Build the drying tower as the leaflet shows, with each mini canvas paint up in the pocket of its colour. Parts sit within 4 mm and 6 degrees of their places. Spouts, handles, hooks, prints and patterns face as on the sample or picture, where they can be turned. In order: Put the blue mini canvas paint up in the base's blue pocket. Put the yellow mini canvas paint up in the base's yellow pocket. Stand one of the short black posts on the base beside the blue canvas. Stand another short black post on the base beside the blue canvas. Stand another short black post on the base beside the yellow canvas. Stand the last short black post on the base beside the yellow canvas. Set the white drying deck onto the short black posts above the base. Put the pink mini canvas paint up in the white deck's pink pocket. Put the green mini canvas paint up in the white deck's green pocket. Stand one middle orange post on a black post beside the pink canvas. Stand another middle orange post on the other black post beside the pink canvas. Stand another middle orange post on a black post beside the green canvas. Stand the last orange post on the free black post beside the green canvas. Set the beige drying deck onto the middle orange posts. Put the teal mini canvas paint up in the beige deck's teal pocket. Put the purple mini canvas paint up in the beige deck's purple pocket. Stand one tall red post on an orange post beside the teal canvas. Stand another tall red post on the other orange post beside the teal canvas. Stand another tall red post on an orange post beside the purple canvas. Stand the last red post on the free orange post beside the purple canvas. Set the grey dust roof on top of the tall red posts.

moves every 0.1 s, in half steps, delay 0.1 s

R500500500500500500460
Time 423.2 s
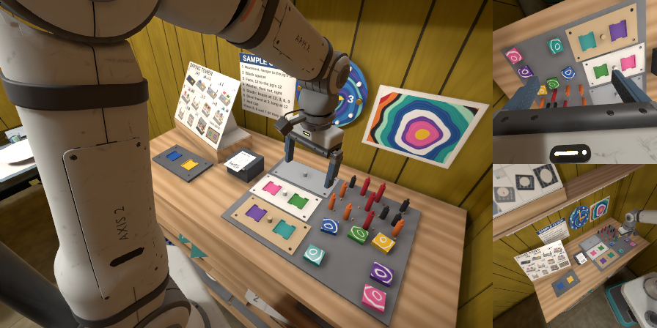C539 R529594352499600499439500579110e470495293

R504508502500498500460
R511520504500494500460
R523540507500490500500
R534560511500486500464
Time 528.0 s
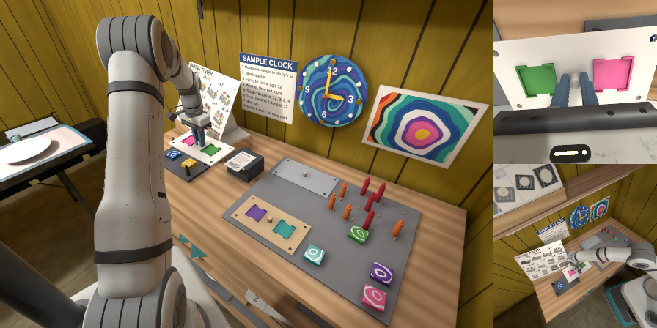C539 R443627434501600499422501563016e448527354

R418532565
R420532563
R427530556
R436528548
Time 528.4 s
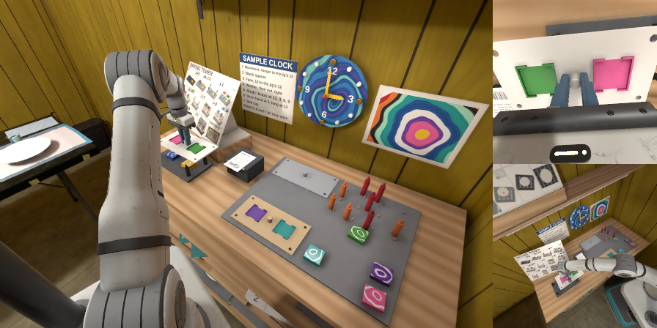C539 R426634448501600499422502563016e440543364

R451528538
R466528527
R484522515
R494514505
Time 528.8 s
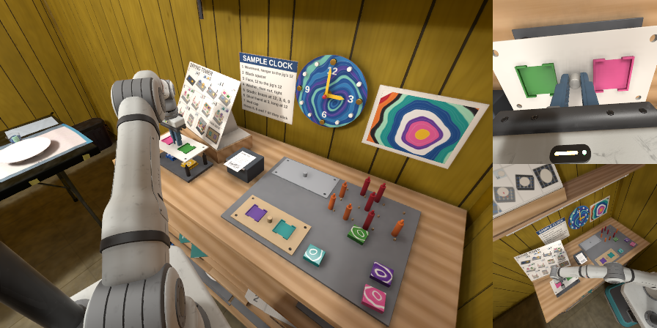C539 R416640455501600499422501563016e435555369

R500506500
hold
hold
R500500500500502500500
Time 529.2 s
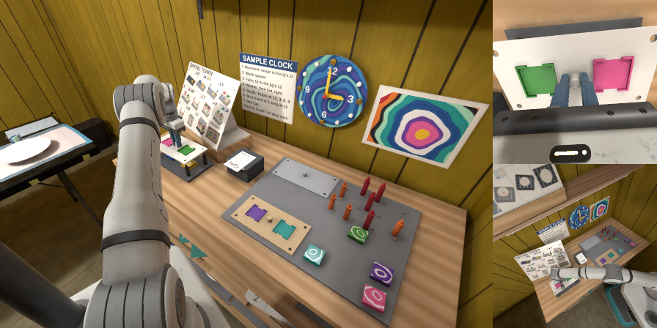C539 R416641456500600499422501563016e435555369

R500500500
hold
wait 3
R499500498
R499504498
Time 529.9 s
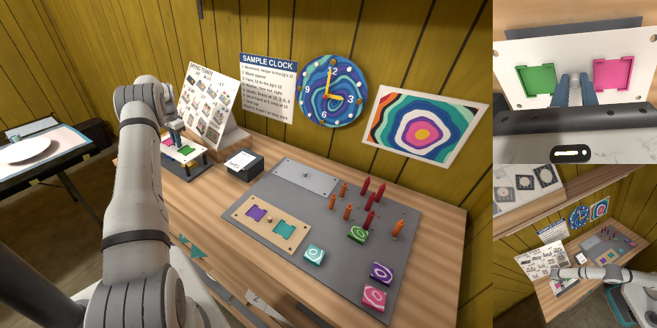C539 R416642456501600499423501563016e435556369

R499508498
R502508499498500501500
R502508499
R500508500
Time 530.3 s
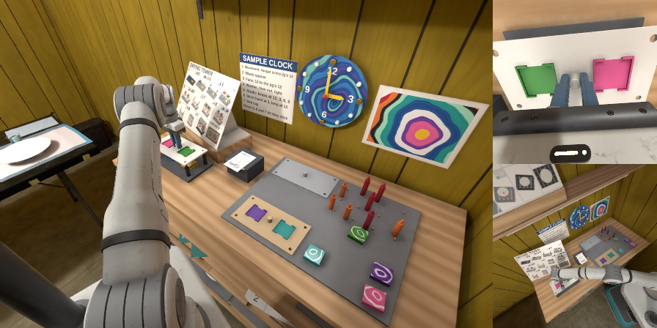C539 R416643456500600498423501563016e435557370

R499508498
R500508500
R500508500
R502510499
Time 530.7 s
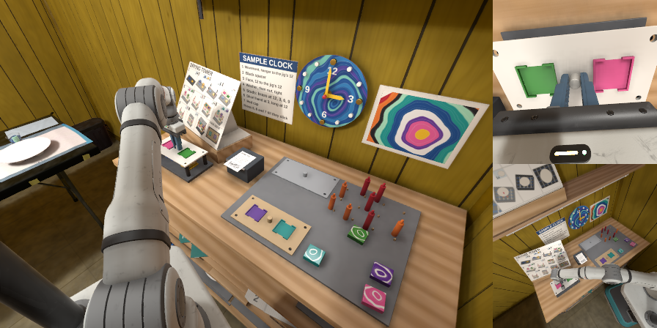C539 R416645456500600499422501563016e435557370

R500510497
R500508497
R499508498
R499508498
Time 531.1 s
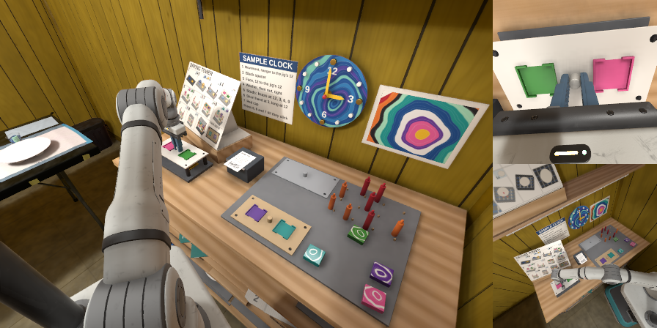C539 R416648455500600498423501563016e435558370

R500506500
R500502500
hold
hold
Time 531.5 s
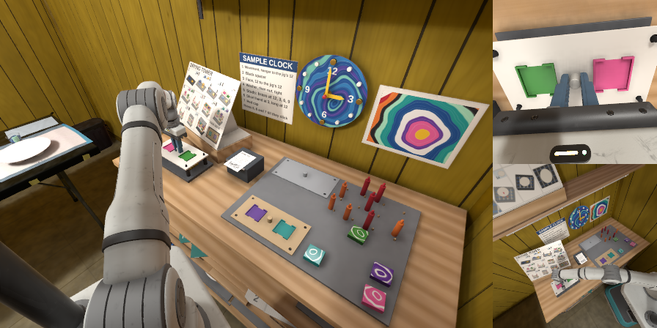C539 R416649456500600499422501563016e435559371

R500502497500500500510
R500502497500500500509
hold
hold
R500488500
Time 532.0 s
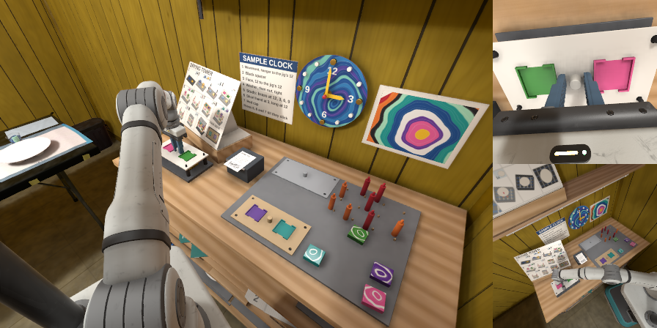C539 R416649455500600499422501563025e435558370

R500472500
R508454494
R522440480
R542440459498498501540
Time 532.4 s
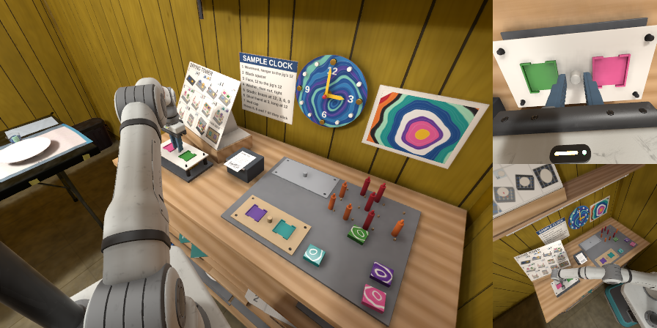C539 R417642454500600499422501563025e437551368

R562454440498498501540
R575472428498498501540
R580484424497498502539
R580492421
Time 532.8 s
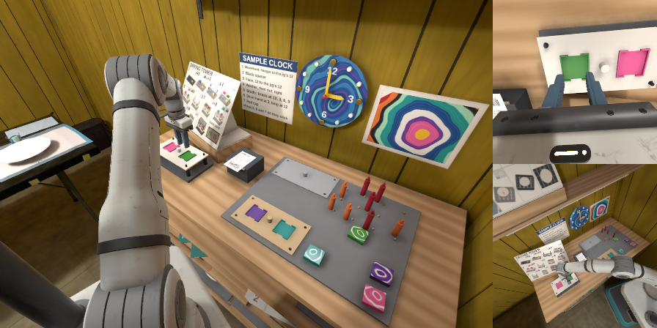C539 R431634441499600498421500562041e445533358

R582496423497498500500
R580498421497496500500
R580502421497496502500
R582504423
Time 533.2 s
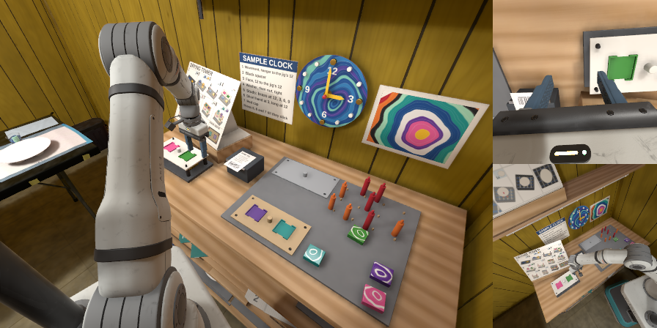C539 R448633424497600497420500560067e454521348

R582504423497498500500
R580504424497498500500
R579506422496498501500
R582508423
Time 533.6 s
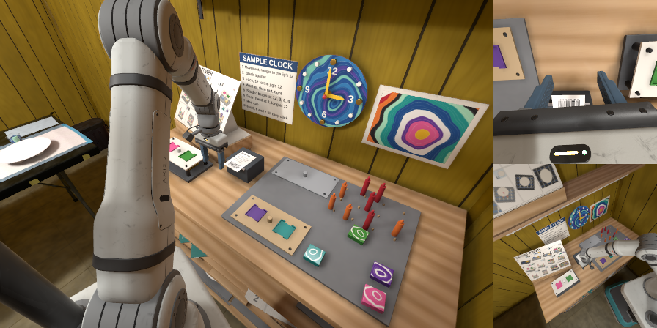C539 R465634408496600495419500559067e462514340

R582508423497498500500
R580508421497496500500
R582508423
R582508423497498502500
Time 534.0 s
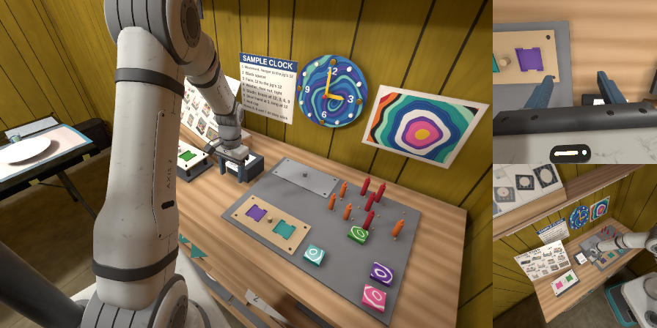C539 R483636391495600493418500558067e470510332

R582508423497498502500
R580510421
R579508422497498500500
R579508422497498500500
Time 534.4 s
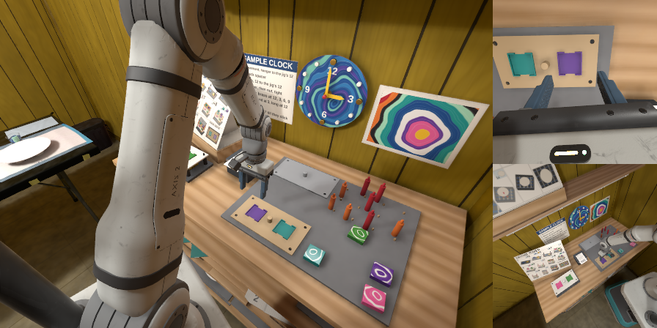C539 R500638375494600492418499557067e479507325

R582508423497498500500
R582508423497498500500
R582508423496498501500
R582508423496498501500
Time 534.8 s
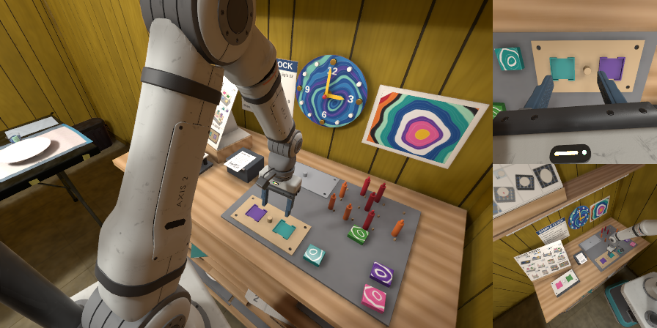C539 R517640358493599491417499555067e488507318

R582510423497498500500
R582510423497496500500
R580510421
R582510423497498500500
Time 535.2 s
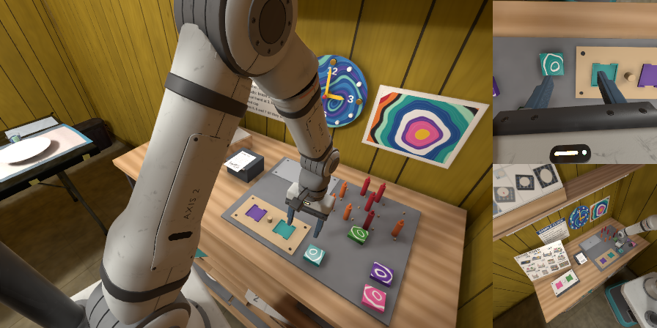C539 R534642341492599489415499553067e498509312

R582510423497498500500
R582512423496498501500
R584514423496498501500
R580516427
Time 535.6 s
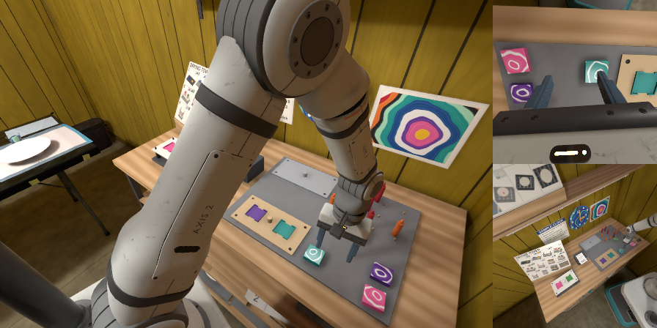C539 R552644325491599487415499552067e509513305

R572514433497498500500
R559514443497498500500
R548516454497498500500
R534516468
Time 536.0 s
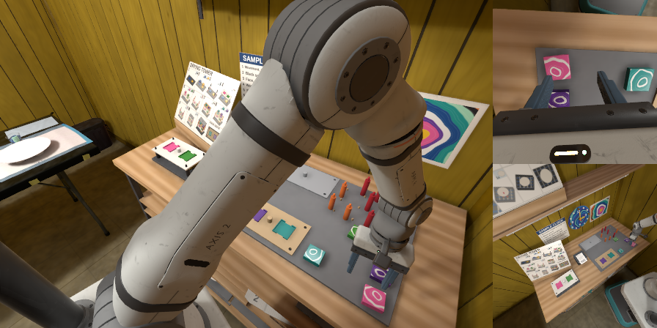C539 R566648311490599486414499551067e517518300

R518512484
R508508494
R503504498
hold
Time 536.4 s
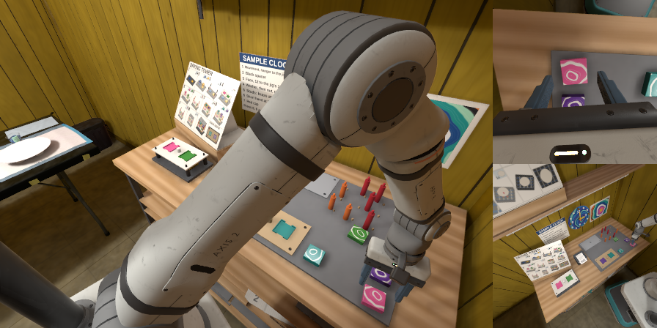C539 R569650308490598485414499551067e520519299

hold
R500500500
hold
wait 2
R499512498500498500500
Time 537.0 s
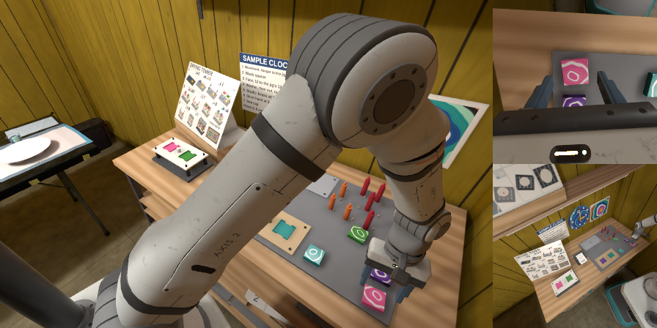C539 R570650308491598485414499551067e520519299

R499528498
R500538500
R498540501
R498536501
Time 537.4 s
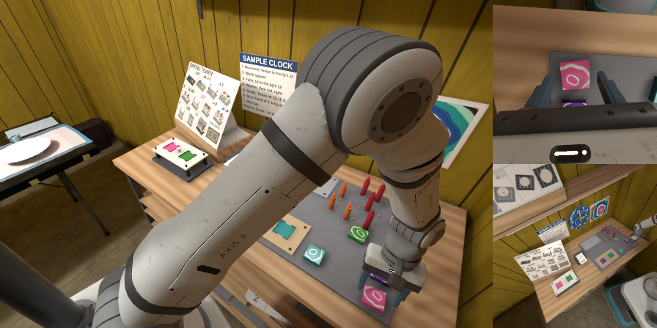C539 R570657308491598485413499550067e524523300

R500528500
R500518500
R500510500
R500504500
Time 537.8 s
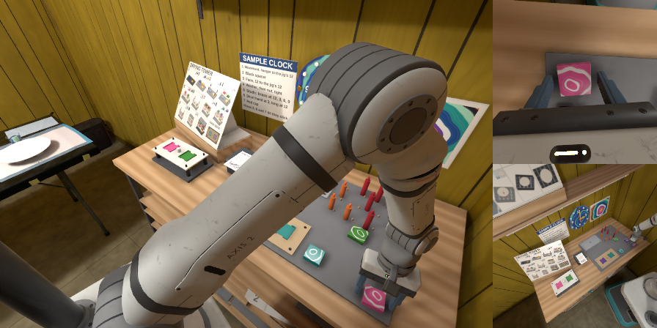C539 R569662308491598485414499550067e526526301

R500502500
R500500500498500501476
hold
hold
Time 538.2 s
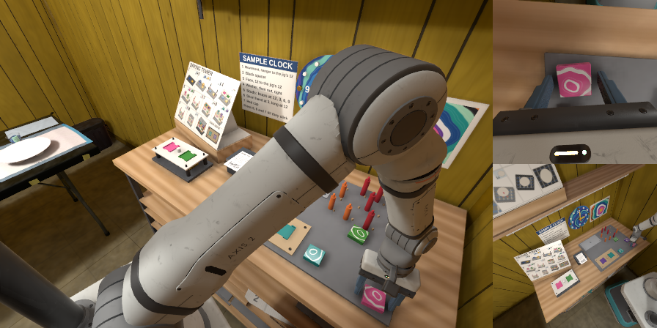C539 R570662308490598484414499550066e527527301

hold
hold
hold
hold
